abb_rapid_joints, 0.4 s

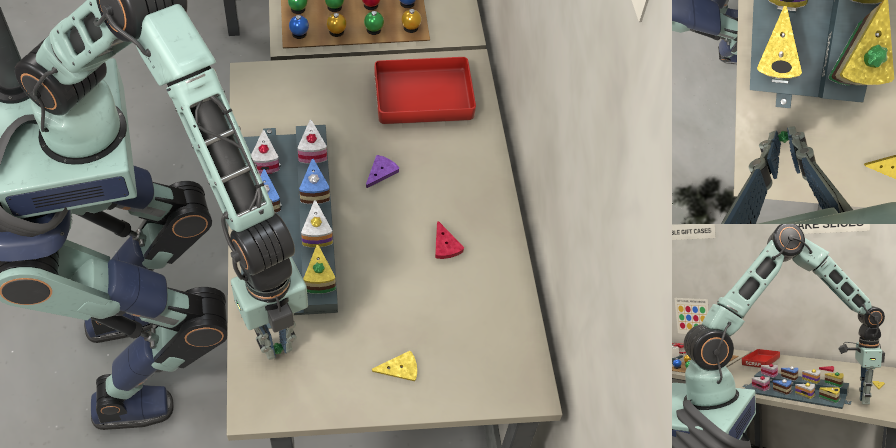R joints 45 36 -19 100 16 46 6, 285 -436 30, 0 0 -100, 98 21 0, 15. Torso joints 223. Base. Camera 248 -1153 1365, 11 56 -82, 98 -21 -2
MoveAbsJ [45.1,36.2,-19.2,100.3,15.5,46.1,6.3], vmax, fine, tool0;
g_MoveTo 15.3;
Set_torso [222.7];
Set_base [0.0,0.0,0.0];

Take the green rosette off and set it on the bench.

MoveAbsJ [45.4,37.3,-18.7,100.6,16.0,44.5,5.9], vmax, fine, tool0;
g_MoveTo 0.0;
Set_base [-0.1,0.0,0.0];
